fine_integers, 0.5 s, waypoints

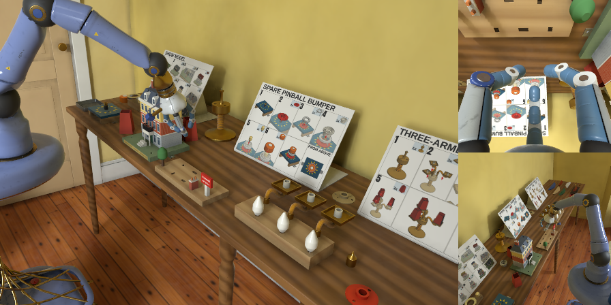R 577 -272 186, 40 2 -92, 44 88 21, 31, tips 0 -23 146, 21 12 146, -21 12 146. Base. Camera -68 -1307 701, 57 69 -44, 79 -62 4
57713,-27187,18590,6778,26589,1681,3136,0,-2337,14642,2076,1179,14630,-2055,1199,14630,0,0,0

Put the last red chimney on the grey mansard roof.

54844,-38505,9503,6668,26433,1801,3202,0,-2405,14644,2081,1189,14625,-2060,1209,14625,1,4,0
